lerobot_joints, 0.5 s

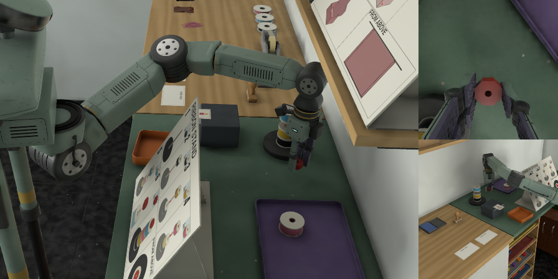R joints -37 114 96 73 65 92 -163, 822 -17 61, 0 0 -100, -80 -60 0, 32. Torso joints 619. Base. Camera 338 -1027 910, 19 79 -59, 98 -20 5
{"j1.pos": -36.5, "j2.pos": 114.0, "j3.pos": 95.5, "j4.pos": 73.4, "j5.pos": 65.5, "j6.pos": 91.9, "j7.pos": -162.8, "grip.pos": 27, "t1.pos": 618.5, "forward.pos": 0.0, "left.pos": 0.0, "turn_left.pos": 0.0}

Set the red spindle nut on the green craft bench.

{"j1.pos": -37.1, "j2.pos": 110.9, "j3.pos": 97.2, "j4.pos": 76.4, "j5.pos": 68.0, "j6.pos": 88.3, "j7.pos": -159.9, "grip.pos": 1, "t1.pos": 618.3, "forward.pos": 0.0, "left.pos": 0.0, "turn_left.pos": 0.0}
